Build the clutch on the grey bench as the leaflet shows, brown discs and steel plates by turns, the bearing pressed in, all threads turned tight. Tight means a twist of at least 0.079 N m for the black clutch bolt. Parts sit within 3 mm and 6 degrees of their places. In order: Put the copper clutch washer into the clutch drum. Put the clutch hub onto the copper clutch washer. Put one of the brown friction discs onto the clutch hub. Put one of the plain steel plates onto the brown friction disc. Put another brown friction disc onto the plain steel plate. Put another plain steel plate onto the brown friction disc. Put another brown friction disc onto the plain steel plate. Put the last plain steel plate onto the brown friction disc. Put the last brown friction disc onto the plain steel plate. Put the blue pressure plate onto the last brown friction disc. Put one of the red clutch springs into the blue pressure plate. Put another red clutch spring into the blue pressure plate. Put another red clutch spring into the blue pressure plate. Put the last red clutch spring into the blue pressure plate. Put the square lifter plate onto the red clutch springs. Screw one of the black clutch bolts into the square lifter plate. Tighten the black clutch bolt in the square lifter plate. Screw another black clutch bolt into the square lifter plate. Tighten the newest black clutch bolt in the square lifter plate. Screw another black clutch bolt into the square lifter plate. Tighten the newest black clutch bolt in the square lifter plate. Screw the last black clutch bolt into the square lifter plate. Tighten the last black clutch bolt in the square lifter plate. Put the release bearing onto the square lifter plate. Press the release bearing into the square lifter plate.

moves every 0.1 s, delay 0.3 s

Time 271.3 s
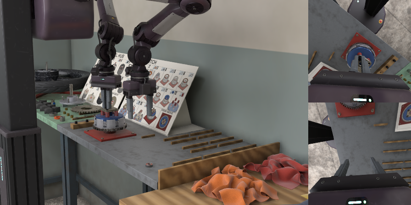C512 R489596637500600501583500556066e531492588 L455598679500600499411500545009e445482737

hold
L499499499500476500500
L499499499500451500500
L499500500500444500500
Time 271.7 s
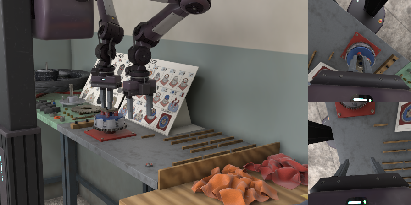C512 R489596638500600500583500556066e531492588 L455598679500600499410500545017e445483737

L499500500500444500500
L499500500500443500500
L499500500500443500500
L499499500500443500500
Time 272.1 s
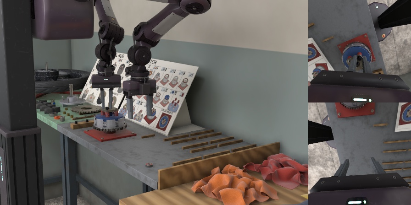C512 R489596638500600501583500556066e531492588 L455598679500600499403500477017e441487740

L499499500500443500500e491511504
L499500499500443500500
L499500499500444500500
L499500500500444500500
